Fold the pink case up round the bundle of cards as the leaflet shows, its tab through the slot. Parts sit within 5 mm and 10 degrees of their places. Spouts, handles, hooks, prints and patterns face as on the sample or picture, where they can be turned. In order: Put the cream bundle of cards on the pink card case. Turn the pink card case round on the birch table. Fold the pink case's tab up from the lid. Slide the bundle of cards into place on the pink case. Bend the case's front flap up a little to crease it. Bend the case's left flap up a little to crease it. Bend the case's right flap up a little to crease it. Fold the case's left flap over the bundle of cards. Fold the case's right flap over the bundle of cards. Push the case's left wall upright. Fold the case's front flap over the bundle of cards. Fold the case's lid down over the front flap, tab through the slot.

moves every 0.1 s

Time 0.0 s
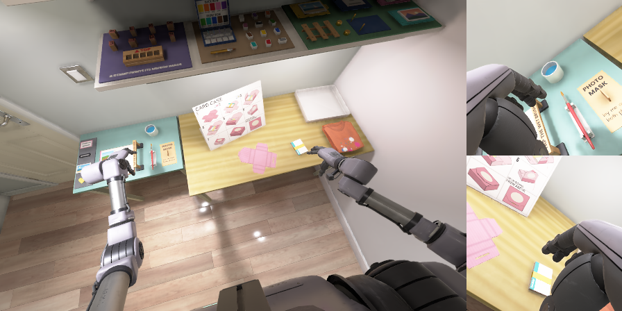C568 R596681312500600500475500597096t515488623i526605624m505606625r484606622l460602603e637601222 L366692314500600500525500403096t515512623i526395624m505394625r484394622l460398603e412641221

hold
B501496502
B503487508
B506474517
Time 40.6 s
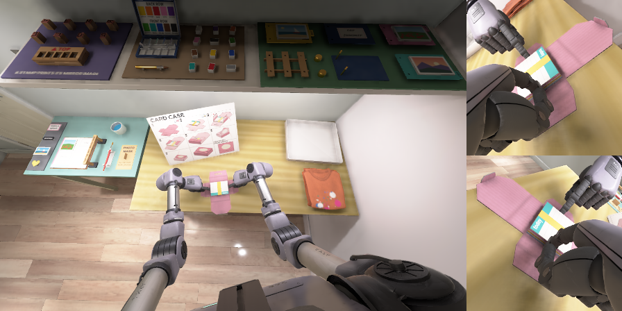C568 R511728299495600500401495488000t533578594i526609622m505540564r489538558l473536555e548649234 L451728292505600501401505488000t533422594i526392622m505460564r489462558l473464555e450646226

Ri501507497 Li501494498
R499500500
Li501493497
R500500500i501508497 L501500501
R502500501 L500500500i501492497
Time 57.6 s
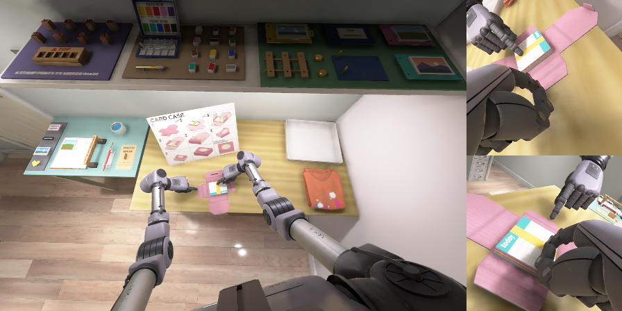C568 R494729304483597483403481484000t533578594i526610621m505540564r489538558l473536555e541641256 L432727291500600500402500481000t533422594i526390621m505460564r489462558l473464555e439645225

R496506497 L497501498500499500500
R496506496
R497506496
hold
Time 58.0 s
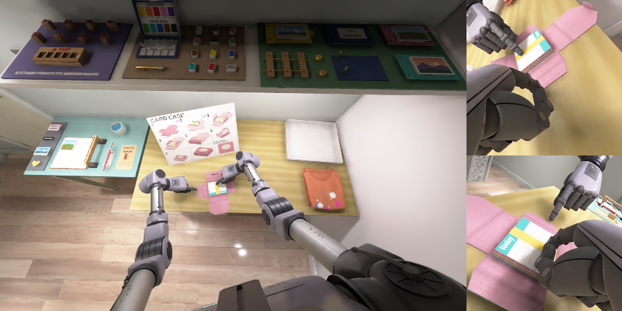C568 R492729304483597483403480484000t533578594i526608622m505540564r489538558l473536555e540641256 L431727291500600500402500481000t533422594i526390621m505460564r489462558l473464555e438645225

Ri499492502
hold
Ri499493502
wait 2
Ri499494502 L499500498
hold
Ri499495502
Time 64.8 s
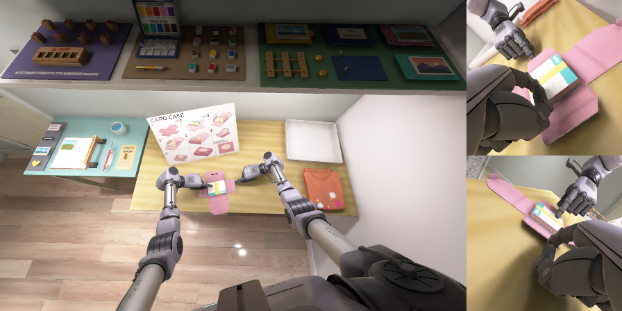C568 R519733307469595494407468482000t533578594i527611621m505540564r489538558l473536555e561644257 L454728296517599503403517482000t533422594i527389621m505460564r489462558l473464555e447644229

R495496497500500501500
R495493498500500499500
R493491499500500498500
R492491498501500496500
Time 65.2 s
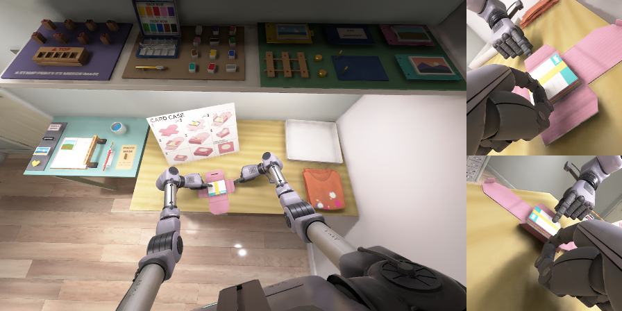C568 R517731307469595494407469482000t533578594i526610621m505540564r489538558l473536555e560646253 L454728296517599503403517482000t533422594i527389621m505460564r489462558l473464555e447644229

R491490498501500494500
R490490496501500492500
R490489497502500491500
R492491498502500493500 Li499514505
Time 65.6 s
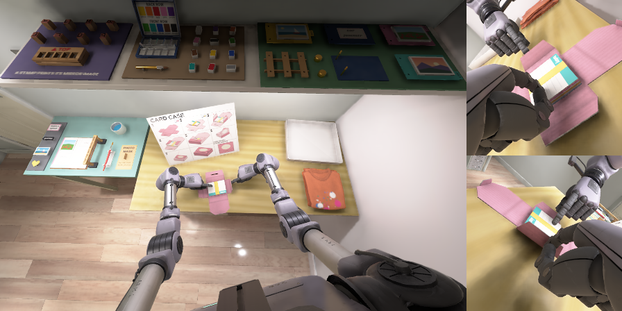C568 R513726306480598496404479481000t533578594i526609622m505540564r489538558l473536555e556648245 L454728296517599503403517482000t533422594i527389621m505460564r489462558l473464555e447644229

R497496499500500496500
Ri500502500
R500500500500500500500
Ri500502499
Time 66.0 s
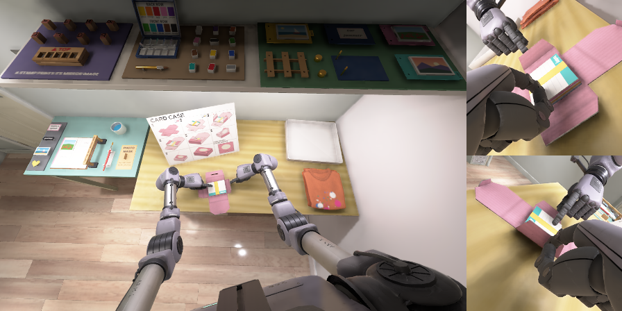C568 R513725306483598496403483481000t533578594i526610622m505540564r489538558l473536555e554648244 L454728296517599503403517482000t533422594i526390622m505460564r489462558l473464555e447644229

Ri500503499
R500501499 Li499514504
Ri500501499
Ri500502499 Li499514503
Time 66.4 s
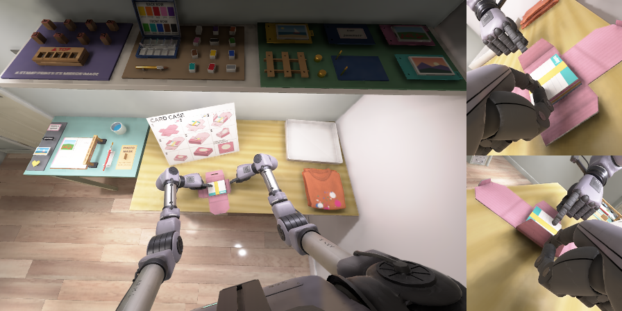C568 R513725306483598497403482481000t533578594i527611621m505540564r489538558l473536555e554648244 L454728296517599503403517482000t533422594i526390622m505460564r489462558l473464555e447644229

hold
Ri500500499 Li499513503
Ri500500499
R497499499i500499500 Li499514504
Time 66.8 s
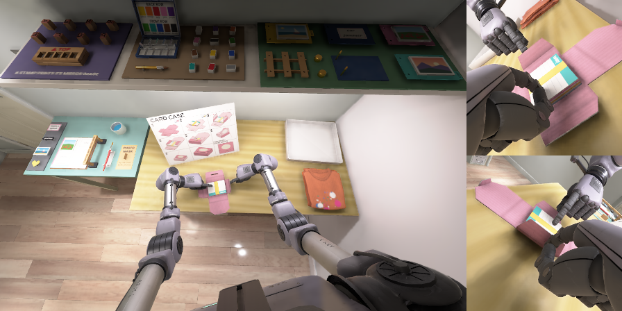C568 R513725306483598497403482481000t533578594i527611621m505540564r489538558l473536555e554648244 L454728296517599503403517482000t533422594i527390621m505460564r489462558l473464555e447644229

R492495497i500499500
R488493496
R485495494500500501500
R484499494499500504500i500499500
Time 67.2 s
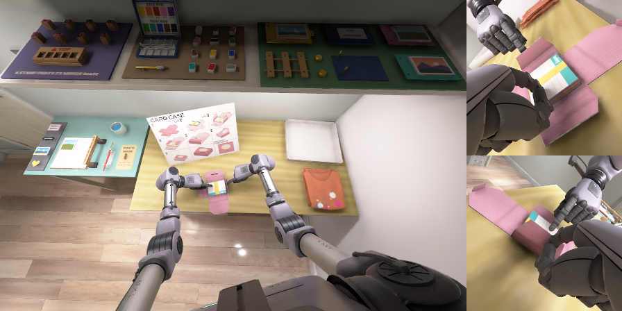C568 R508723305482598497403482481000t533578594i526608621m505540564r489538558l473536555e551648242 L454728296517599503403517482000t533422594i526390621m505460564r489462558l473464555e447644229

R485506494498500508500
R486511496497500512500i500500501
R487513498497500514500
R487512500498500514500
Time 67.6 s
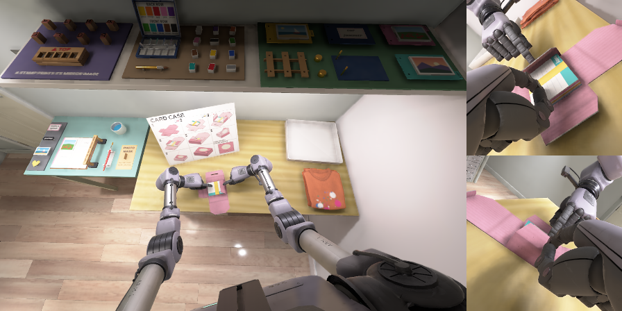C568 R501726303467594493407467482000t533578594i526608622m505540564r489538558l473536555e552647247 L454728296517599503403517482000t533422594i526390621m505460564r489462558l473464555e447644229

R482510500498500512500i500503499
R480508500i500504499
R483504501499500494500
R488502500498500486500 Li499513504
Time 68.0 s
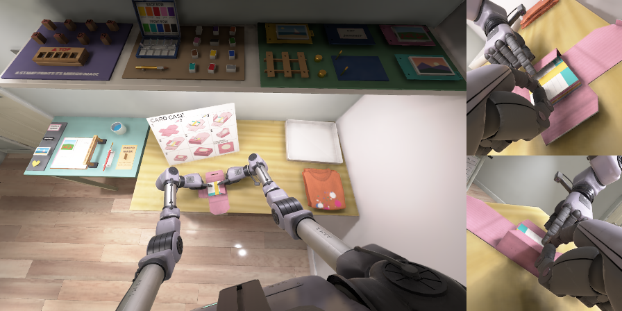C568 R494729304461591491410460483000t533578594i527612621m505540564r489538558l473536555e548643256 L454728296517599503403517482000t533422594i526390621m505460564r489462558l473464555e447644229

R490500500497500484500
R494500501496499485500i500501500
R498501501496499487500i500498500
R501502501496499490500t500500501i500500499 L501502497
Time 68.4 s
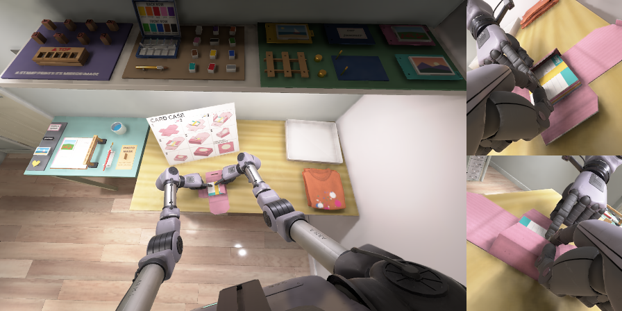C568 R492729304481597485404478484000t533578594i527614620m505540564r489538558l473536555e541642255 L454728296517599503403517482000t533422594i526390621m505460564r489462558l473464555e447644229

Ri500498500 L504493498i499513504
Ri500495502 L498487497500500504500
R501503498i499492503 L477485494499500505500i499509503
L457489491499500505500i501493498
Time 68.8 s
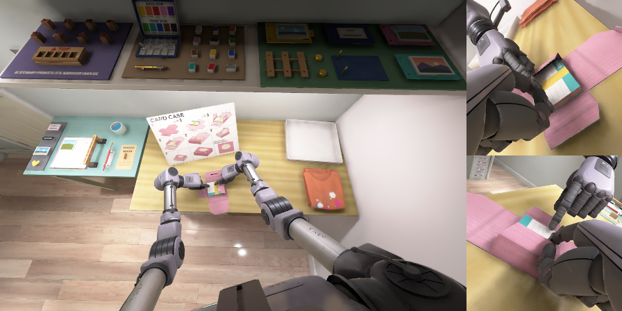C568 R492729304484597483403481484000t533579594i527616619m505540564r489538558l473536555e539641257 L451723294513599502403513482000t533422594i525403625m505460564r489462558l473464555e447646225

Rt500499502i499491504 L448495490499500505500i501488496
R502504499500500498500i499491504 L455503490499500505500i501487496
R502504499i499493503 L470514494499500505500
Ri499491503 L484519496499500504500
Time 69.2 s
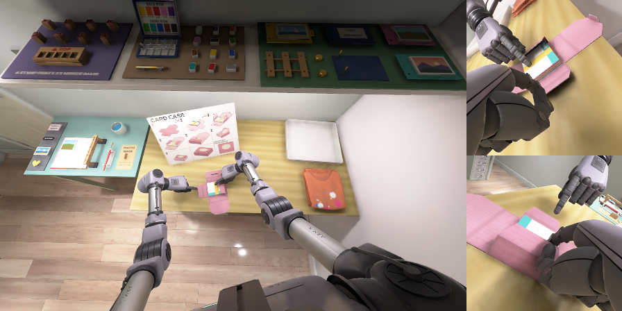C568 R492729304484597483403481483000t533578595i527614620m505540564r489538558l473536555e539640257 L432725291505600501402505481000t533422594i526390622m505460564r489462558l473464555e437644224

Ri499490504 L495512498
hold
Rt499499501i499490504
Ri499488504
hold
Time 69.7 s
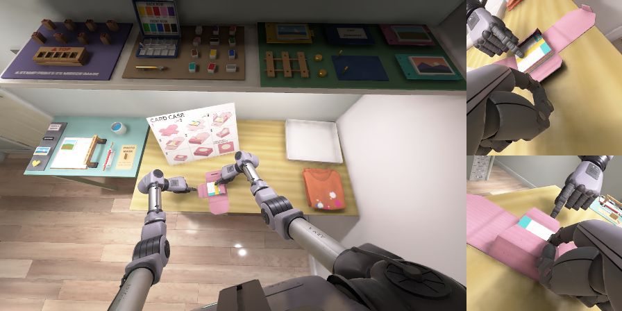C568 R491729304484597483403481483000t532578595i527613620m505540564r489538558l473536555e539640257 L430728290504600501402504481000t533422594i526390622m505460564r489462558l473464555e436644226

Rt500499500i499487504
hold
Ri499487504 L501500501
hold
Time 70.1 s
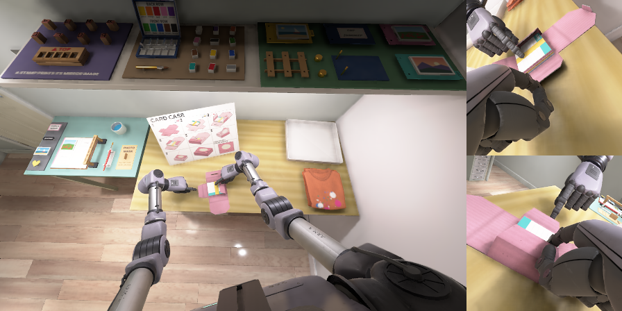C568 R491729304484597483403481484000t532577595i527612620m505540564r489538558l473536555e539640257 L431727291504600501402504481000t533422594i526390622m505460564r489462558l473464555e437644226

Rt501500500i499487505
Ri499486505
hold
hold
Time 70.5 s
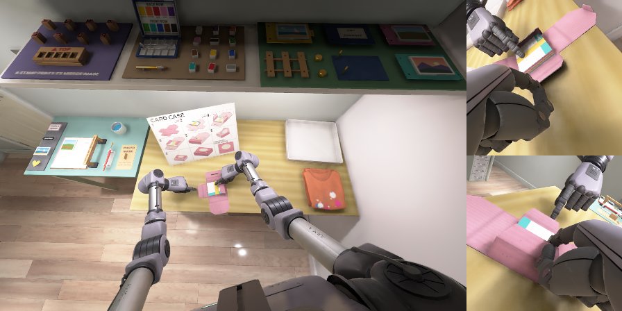C568 R491729304484597482403481483000t533577594i527612621m505540564r489538558l473536555e539640257 L431727291504600501402504481000t533422594i526390622m505460564r489462558l473464555e437644226

hold
R504505498 L500507499501500492500
R505505498 L501513499503499485500
L501511498504495486500
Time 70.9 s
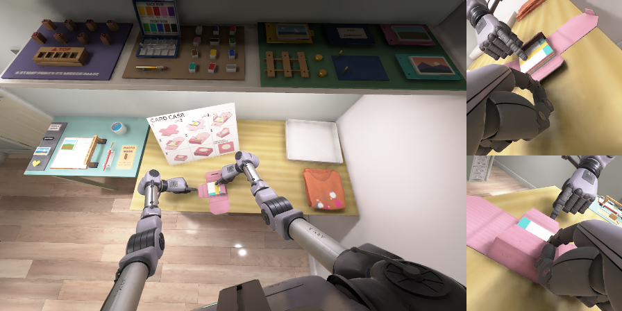C568 R491729304484597483403481484000t533578594i527611621m505540564r489538558l473536555e540641257 L431731291517598503403517480000t533422594i526390622m505460564r489462558l473464555e433640232

R505506498t500501501 L503508495503492489500i500499499
L505507493502490491500
Ri499487503 L504506494502490492500
R505506498 L506505496502494494500i500501500
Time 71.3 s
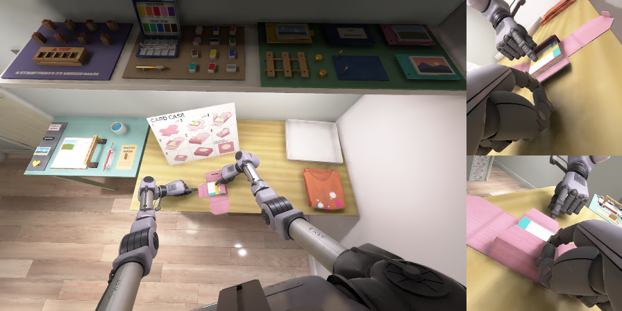C568 R492729304484597483403481484000t533579595i527611621m505540564r489538558l473536555e540641257 L433733289529595510410530468000t533422594i527389621m505460564r489462558l473464555e428639232

L507502500
Rt499499500i499486504 L507498503501503499500
L506494503500506499500i500501501
Ri499485504 L505491505500507500500i500501501
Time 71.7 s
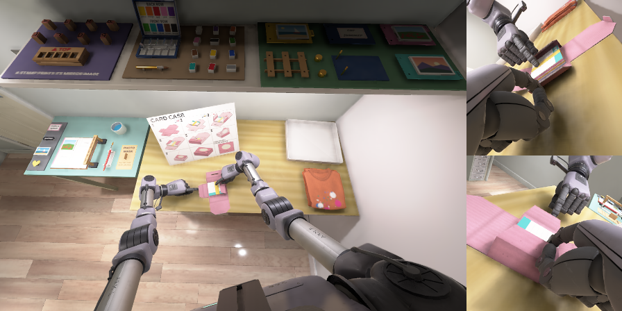C568 R492729304484597483403481484000t532578594i527611621m505540564r489538558l473536555e540641257 L435731290531595509409532473000t533422594i526390621m505460564r489462558l473464555e428637235

L507491505499507502500
Ri498485505 L509491505498507505500i500499500
L510490505498507508500
Rt501499501i498485505 L511489504498504509500i500498499
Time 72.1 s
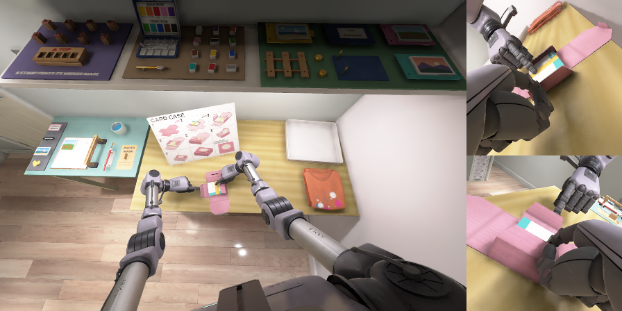C568 R492729304484597483403481484000t532578594i527611621m505540564r489538558l473536555e540641257 L438727292523597505405524482000t533422594i526391622m505460564r489462558l473464555e433640232

Ri498484504 L511490502498501509500i500498499
L507494500
L503498500i500498499
hold
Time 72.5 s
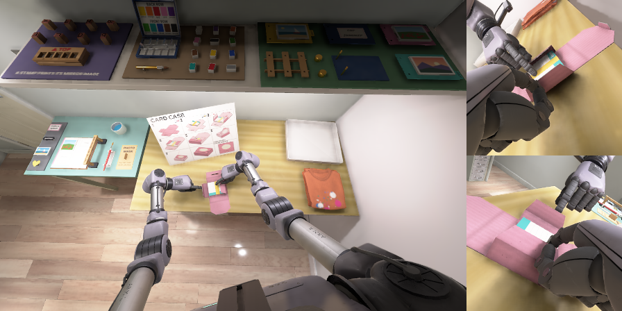C568 R492729304483597483403480484000t533578595i526610621m505540564r489538558l473536555e540641257 L440725292517598503403518482000t533422594i526390621m505460564r489462558l473464555e438644226

hold
hold
hold
L507497501
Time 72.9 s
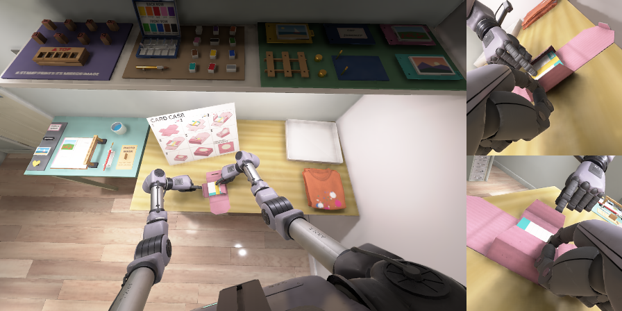C568 R492729304483597483403480484000t533578595i526610621m505540564r489538558l473536555e540641257 L440725293517598503403518482000t533422594i526390621m505460564r489462558l473464555e438644226

Ri499485504 L514493501
L519494502500499499500
L519497502
Rt499500500i499485505 L518501501501500498500
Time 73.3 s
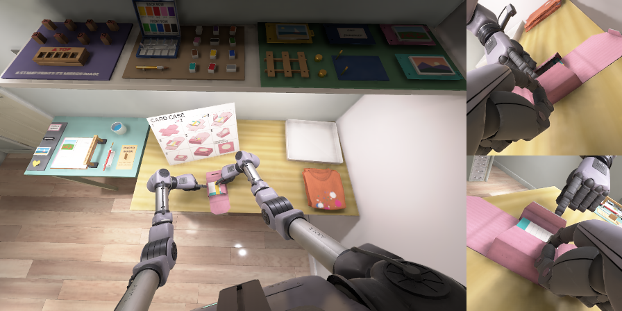C568 R492729304483597482403480484000t533578595i526610621m505540564r489538558l473536555e540641257 L448722294518598504404519481000t533422594i526390621m505460564r489462558l473464555e442645224

L517504499
L514506497500500498500
Ri499485504 L513507496501500498500
R504506498i499486504 L515507495506500498500
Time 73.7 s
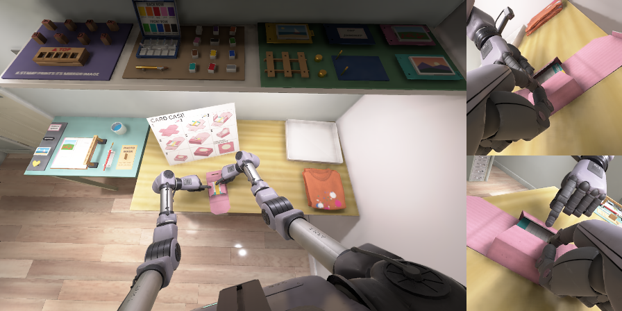C568 R492729304483597482403480484000t532578594i526610622m505540564r489538558l473536555e540641257 L454725293521597506404522482000t533422594i527389621m505460564r489462558l473464555e445646224

L518505493512500499500
Rt501500500 L519503494516501499500
L519502496517501497500
L517498497518502496500i500501500
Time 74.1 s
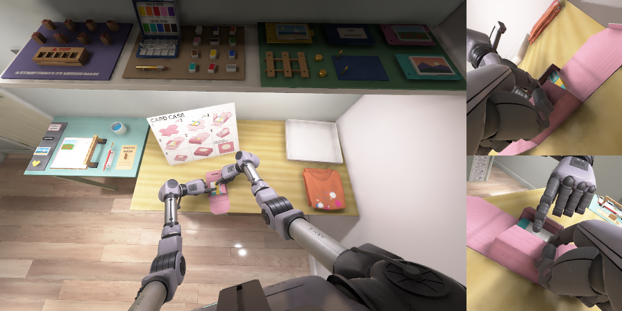C568 R492729304483597482403480484000t533578594i526610622m505540564r489538558l473536555e540641257 L462726292525593528405529489000t533422594i527389621m505460564r489462558l473464555e449649214

L515493496518503495500
Ri499487503 L515493497518502496500
Rt500500501 L517495499518502498500
L518499501517501501500
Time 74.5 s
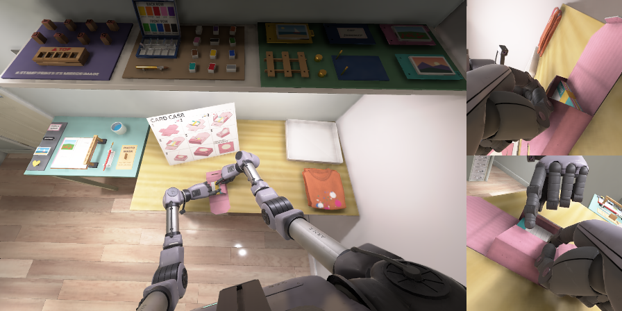C568 R492729304483597482403481484000t533578594i526610621m505540564r489538558l473536555e540641257 L468722292529581550406534500000t533422594i526390621m505460564r489462558l473464555e452651205

L516503501516500502500
Rt500500501 L510507499512499503500t500501500
L503509498507498505500
L499511497503497506500i500501501
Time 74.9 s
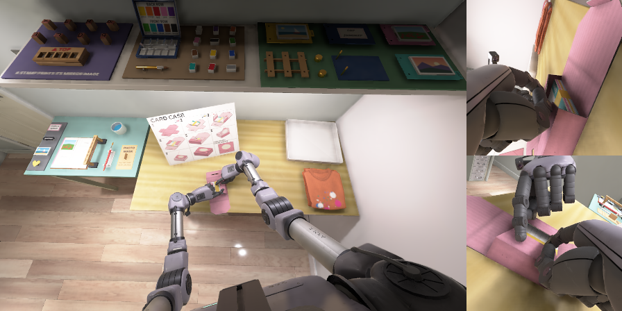C568 R492729304484597483403481484000t533578595i526610621m505540564r489538558l473536555e540641257 L471725292524574563404528503000t533422594i527389621m505460564r489462558l473464555e455651201

R503504498 L499511496501496506500
R499496497 L499508496t500501501
R497487498501501498500t500500499 L501507496499499502500
R508481509502505499500i499491502
